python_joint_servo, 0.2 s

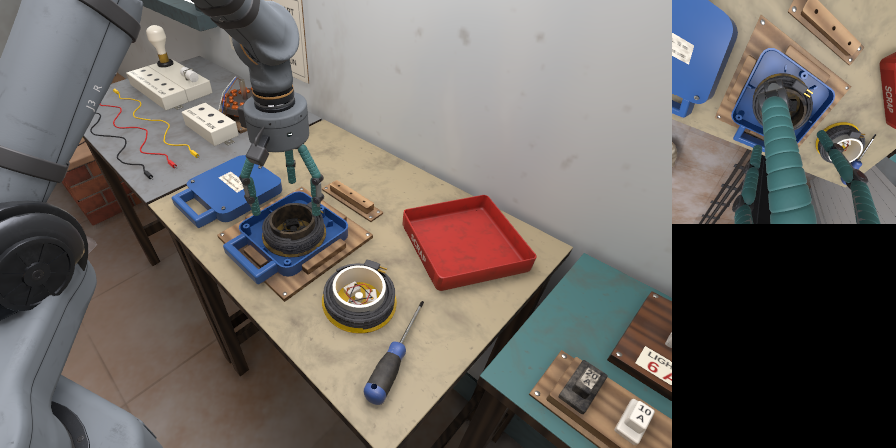R joints -32 35 42 94 -13 51 -70, 598 64 105, 0 1 -100, 80 -61 -1, 112. Torso joints 799. Base. Camera 106 -282 594, 65 33 -68, 42 -91 -4
arm.servo_j([-0.551, 0.604, 0.742, 1.635, -0.223, 0.898, -1.220])
arm.gripper.move(0.112)
torso.move(0.799)
base.move(0.000, 0.000, 0.000)

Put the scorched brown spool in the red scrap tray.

arm.servo_j([-0.550, 0.595, 0.780, 1.616, -0.230, 0.882, -1.199])
arm.gripper.move(0.104)
